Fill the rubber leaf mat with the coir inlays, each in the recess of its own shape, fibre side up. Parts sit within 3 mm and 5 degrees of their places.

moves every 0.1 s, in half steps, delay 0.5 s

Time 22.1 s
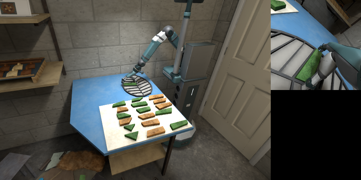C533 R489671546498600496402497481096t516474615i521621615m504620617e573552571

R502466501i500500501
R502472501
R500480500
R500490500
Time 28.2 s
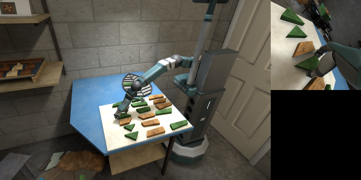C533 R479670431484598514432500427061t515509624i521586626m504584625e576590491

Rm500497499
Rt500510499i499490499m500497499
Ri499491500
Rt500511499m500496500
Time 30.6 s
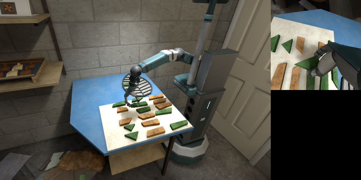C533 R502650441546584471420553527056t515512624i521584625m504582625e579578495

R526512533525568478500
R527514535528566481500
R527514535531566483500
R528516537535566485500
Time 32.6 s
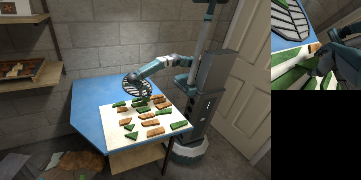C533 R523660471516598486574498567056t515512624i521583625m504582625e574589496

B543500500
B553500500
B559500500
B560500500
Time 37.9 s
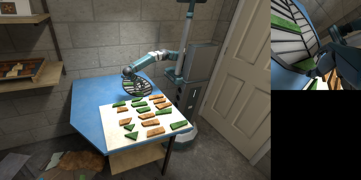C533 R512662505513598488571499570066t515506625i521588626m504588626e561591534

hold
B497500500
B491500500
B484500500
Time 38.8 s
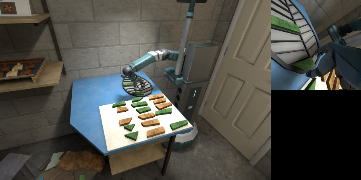C533 R512661503513598488571499570066t515506625i521588626m504588626e562591531

B448500500
B443500500
B439500499
B435500499
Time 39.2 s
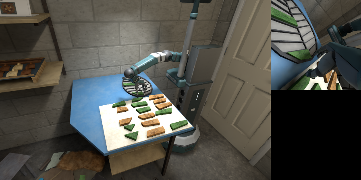C533 R516661493513598488571499570066t515506625i521588626m504588626e565591522

B432500500
B429500500
B427500500
B425500500
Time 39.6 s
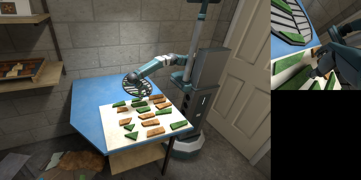C533 R523661470513598488571499570066t515506625i521588626m504588626e574591496

B425500500
B424500499
B424500499
B425500500
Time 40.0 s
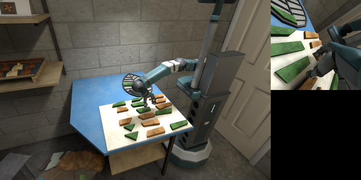C533 R532661443513598488572499570066t515506625i521588626m504588626e584591468

B427500500
B429500500
B431500500
B434500500
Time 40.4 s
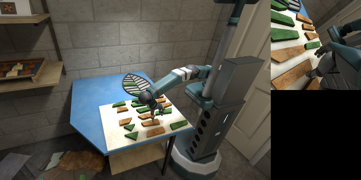C533 R542661413513598488572499570066t515506625i521588626m504588626e594591438

B438500499
B442500499
B447500500
B452500500
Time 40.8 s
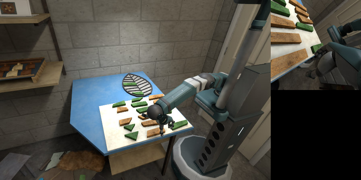C533 R552661384513598488572499570066t515506625i521588626m504588626e603591409

B457500500
B463500500
B469500500
B476500500
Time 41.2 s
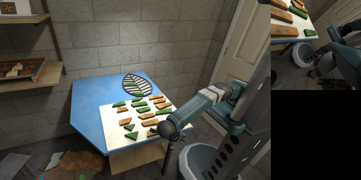C533 R560661359513598488572499570066t515506625i521588626m504588626e611591386

B482500500
B489500500
hold
hold
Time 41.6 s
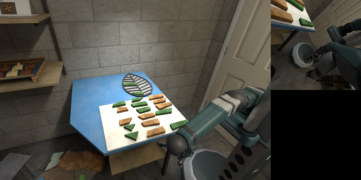C533 R566661343513598488572499570066t515506625i521588626m504588626e616591371

hold
R482498512491496503500t500504500i500492500m500495500
R461496524481492506500
R441492542474488509500t500504500i500497500m500495500
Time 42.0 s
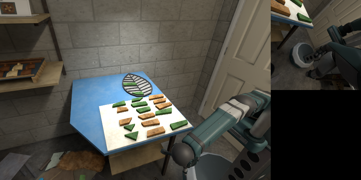C533 R568661337513598488572499570066t515506625i521588626m504588626e618591366

R429492553469484513500t500504500i500498500m500495500
R421490564466480518500t500504500
R417488574465478522500t500501500m500499500
R414486579467476526500t500505499i500495499m500498499
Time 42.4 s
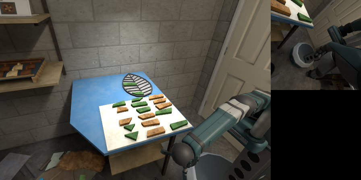C533 R565661338512598484570503571061t515508625i521583626m504585626e617590368

R415490584472474527500t500501500i500498500m500499500
R416490593477472530500i500501500m499500500
R420490601480472532500t500499500m500501500
R426490607484470533500
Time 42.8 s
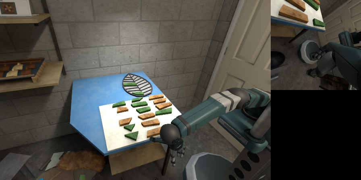C533 R549659349506593464560526576052t515513625i521580626m504580626e613585380

R432492609489470534500
R436494614493472534500
R441494617498472535500
R448498620503474534500
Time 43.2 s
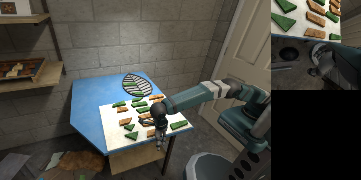C533 R531657368498585447537550578050t515514624i521579626m504579625e611581393

R453500623506474533500
R461500626510474531500
R467502628516476530500
R474504628517478529500
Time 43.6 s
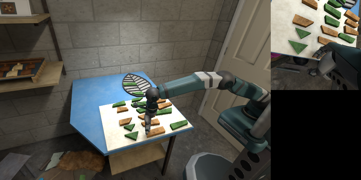C533 R517655391491579440506561579051t515514624i521580626m504580625e611578405

R480506630519478528500
R486508632523478526500
R494510632526480525500
R499512631528482522500
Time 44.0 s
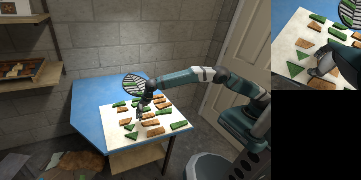C533 R507655416484580442477554581051t515514624i521580626m504580625e612577417

R505512630530484521500
R509514623529486518500
R514514612529488515500
R514510588524492512500
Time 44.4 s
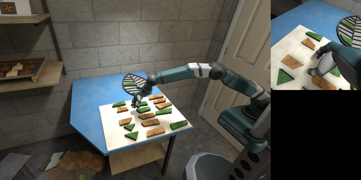C533 R503656443477585452455535582051t515514624i521580626m504580625e613577428

R512506560517494507500
R507504532
hold
hold
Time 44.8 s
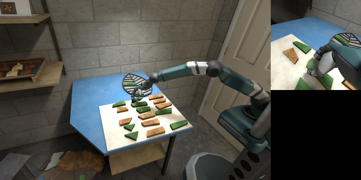C533 R504659470470590467443511581051t515514624i521580626m504580625e616579437

hold
hold
R501510498
R502522497502500501500
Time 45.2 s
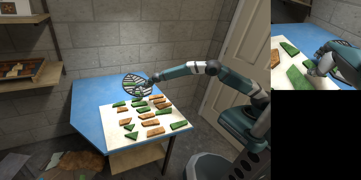C533 R505661481468591475439500579051t515514624i521580626m504580625e617580440

R502534497
R501536498
R501534498500500500500
R500524500
R502512501
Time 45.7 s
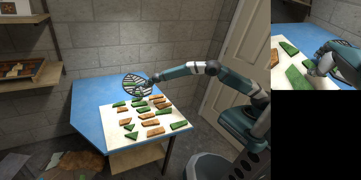C533 R506663481467591475439500580051t515514624i521580626m504580625e616580440

R502504501
hold
Rt500506500i500494500m500494500
Rt500512500i500488500m500488500
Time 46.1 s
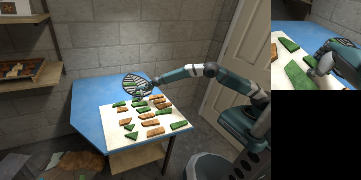C533 R506670480467591475439500579051t515514624i521580626m504580625e615583441

Rt500512500i500487500m500488500
Rt500511500i500487500m500488500
Rt500504500i500493500m500492500
Rt500502499i500497498m500502499
Rt501506498i499495498m500503499
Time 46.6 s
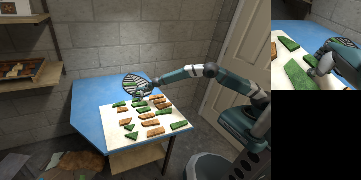C533 R506670480467591475439500579045t515517624i521576626m504577625e615584441

Rt501510498i499494498m500501499
Rt501509498
Rt501510498i500491498m500497500
Ri500490498
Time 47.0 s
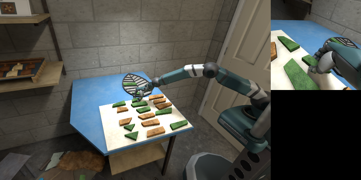C533 R506670480467591475439500579027t515523625i521567627m504564626e615584441

Rt502510498
Rm500498499
R500496500
R500478500
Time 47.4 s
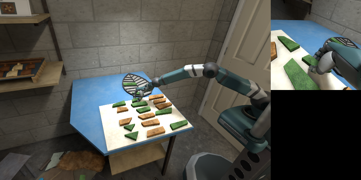C533 R506670480467591475439500579027t515525624i521568626m504566625e615584441

R502460497
R512454479502498501500
R526460459502494501500
R545474439503492502500
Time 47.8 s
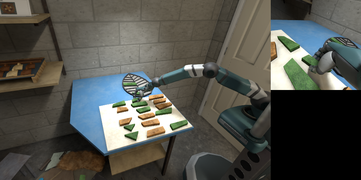C533 R506670480467591475439500579026t515525624i521567626m504565625e615583441

R561490423505490503500
R571498418505490503500
R576500419503490502500
R581500422503490502500
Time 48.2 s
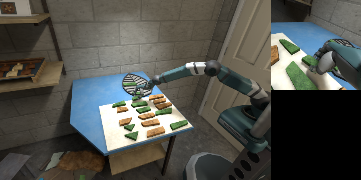C533 R507663478467591475438499579026t515525624i521567626m504565625e618575438

R583500426503490502500
R586498428503490502500
R587498431502492504500
R585498437502492504500
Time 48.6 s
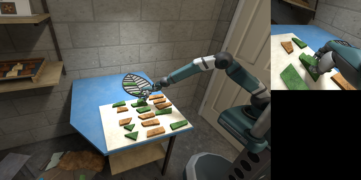C533 R520660463466591476433495574026t515525624i521567626m504565625e626560431

R579500445502492501500
R560500459
R538500473500496500500
R520500485t503510498
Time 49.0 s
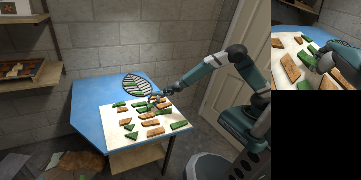C533 R538660448465591476429491569026t515525624i521567626m504565625e636549425

R510500492
hold
hold
hold
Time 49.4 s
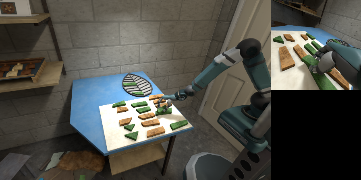C533 R553660438464590476426488566026t515525624i521567626m504565625e642544421

B502500500
B509500500
B520500500
B532500500
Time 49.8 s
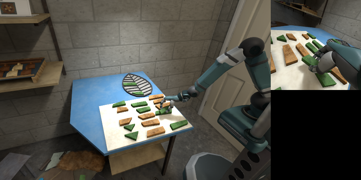C533 R555660437465590476425488566026t515525624i521567626m504565625e643543421

B543500500
B552500501
B558500501
R500500500 B563500501
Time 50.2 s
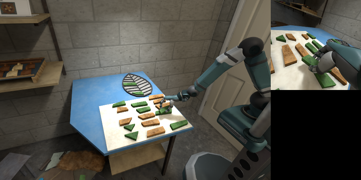C533 R554660440465590476425488566026t515525624i521567626m504565625e642543424

B567500501
B570500501
B570500501
B568500500
